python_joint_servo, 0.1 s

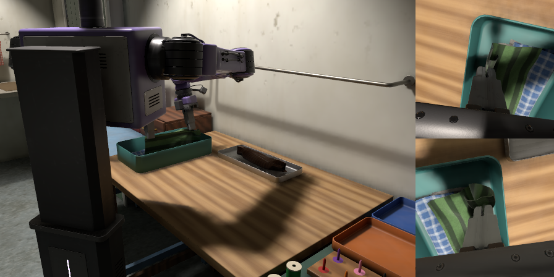R joints 83 23 81 85 -62 -111 -47, 503 -99 121, -8 -22 -97, -55 -80 23, 3. L joints 72 30 89 115 -71 -95 78, 347 7 123, -15 -15 -98, 55 81 -21, 2. Torso joints 822. Base. Camera -804 -586 536, 90 29 -32, 30 -95 -1
right.servo_j([1.440, 0.402, 1.419, 1.483, -1.075, -1.940, -0.813])
right.gripper.move(0.003)
left.servo_j([1.251, 0.529, 1.545, 2.006, -1.241, -1.657, 1.366])
left.gripper.move(0.002)
torso.move(0.822)
base.move(0.000, 0.000, 0.000)

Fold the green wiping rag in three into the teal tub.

right.servo_j([1.439, 0.261, 1.366, 1.302, -0.992, -2.039, -0.811])
right.gripper.move(0.004)
left.servo_j([1.146, 0.609, 1.614, 1.978, -1.236, -1.568, 1.195])
left.gripper.move(0.004)
